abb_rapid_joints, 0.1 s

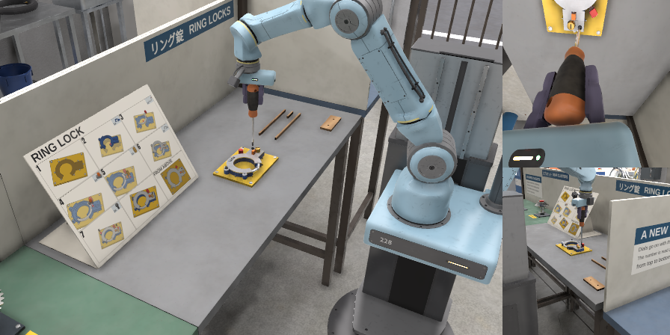R joints 77 29 -20 89 -8 77 41, 67 -528 1045, 5 1 -100, 29 -96 0, 33. Torso joints 497. Camera 1214 113 1679, -73 -40 -55, -48 88 0
MoveAbsJ [76.8,29.1,-20.0,88.8,-8.0,76.9,40.9], vmax, fine, tool0;
g_MoveTo 32.5;
Set_torso [496.7];

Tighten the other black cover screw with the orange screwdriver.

MoveAbsJ [80.3,28.3,-13.3,89.1,-12.2,77.1,16.0], vmax, fine, tool0;
g_MoveTo 23.3;
